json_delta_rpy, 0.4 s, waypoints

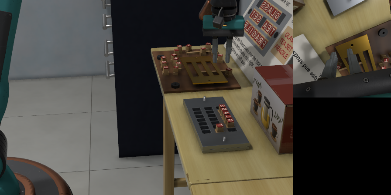R 729 211 101, 0 -1 -100, -100 2 0, 24. Camera 613 -1014 606, -7 88 -46, 100 7 -2

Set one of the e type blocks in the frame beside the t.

{"arm": {"position": {"x": 13.3, "y": 187.6, "z": -19.6}, "rotation": {"roll": 0.3, "pitch": 0.1, "yaw": -8.1}}}
